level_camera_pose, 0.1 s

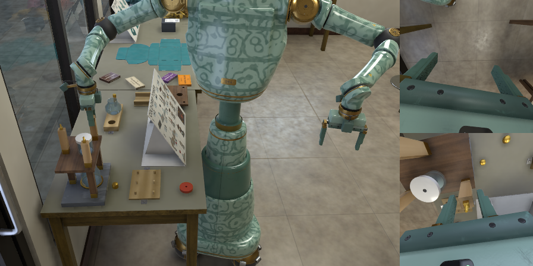R -389 784 1183, 0 100 0, -13 0 99, 42. L 504 759 1027, 0 100 0, 98 0 -20, 110. Base. Camera 1051, 2 58 82, 100 -3 0
R403696546500600500487500599042 L626690507500600500598500480110 B500500500

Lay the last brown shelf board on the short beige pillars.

R402692546500600500487500599042
